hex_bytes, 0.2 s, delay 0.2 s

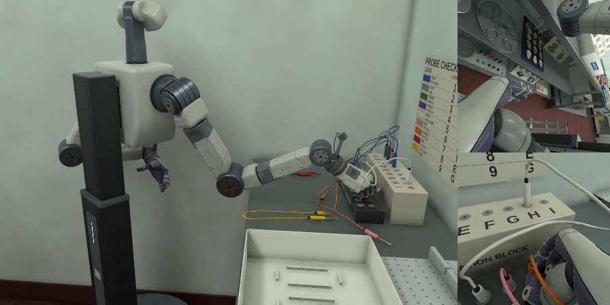R 466 536 1212, 45 81 38, 69 -5 -72, 2, tips 18 34 107, 18 57 108, 7 45 63, -10 43 55, -22 42 50. L -300 576 1449, -24 4 -97, -87 -46 20, 96, tips 15 12 123, 21 -106 124, 4 -106 125, -13 -107 122, -28 -104 102. Base. Camera 591, 0 31 95, 100 -1 0

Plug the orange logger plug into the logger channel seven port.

7DA7F7840800800800FFF800800800800800800800800800800800800800800800800800800800800800000800800800800800800800800800800800800800800800800800800
